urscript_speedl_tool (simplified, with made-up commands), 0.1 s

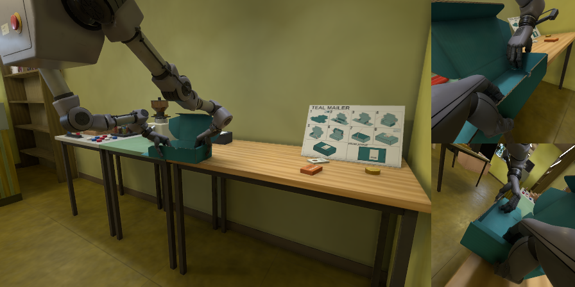R -68 296 1124, -3 100 2, -86 -4 50, 31, tips 16 29 123, 23 75 125, 5 75 125, -13 74 122, -33 69 109. L -277 305 1156, 25 92 -30, -85 6 -53, 21, tips 17 -27 125, 22 -63 125, 5 -63 125, -14 -79 124, -31 -59 109. Base. Camera 1110, 0 21 98, 100 2 0

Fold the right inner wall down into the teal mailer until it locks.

right: speedl(in_tool([0.004, -0.010, 0.007, 0.00, 0.00, 0.00]), a=5)
right: rq_move(211)
right: set_thumb([0.000, 0.000, 0.000])
right: set_index([0.000, 0.000, 0.000])
right: set_middle([0.000, 0.000, 0.000])
right: set_ring([0.000, 0.000, 0.000])
right: set_little([0.000, 0.000, 0.000])
left: speedl(in_tool([0.000, 0.000, 0.000, 0.00, 0.00, 0.00]), a=5)
left: rq_move(238)
left: set_thumb([0.000, 0.000, 0.000])
left: set_index([0.000, 0.000, 0.000])
left: set_middle([0.000, 0.000, 0.000])
left: set_ring([0.000, 0.000, 0.000])
left: set_little([0.000, 0.000, 0.000])
set_base([0.000, 0.000, 0.00])
